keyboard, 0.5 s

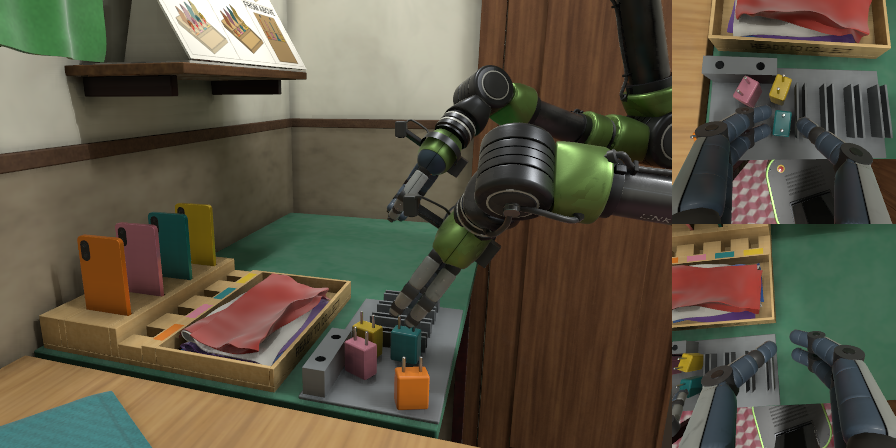R 102 194 844, -52 84 17, 31 0 95, 14, tips 0 -16 145, 12 15 146, -12 15 147. L 95 268 622, -49 85 21, 38 -1 92, 27, tips 0 23 146, 12 -22 147, -12 -21 147. Base. Camera 350, 0 25 97, 100 1 0

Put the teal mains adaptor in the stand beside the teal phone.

L> d1 f13 s2 k1 e1
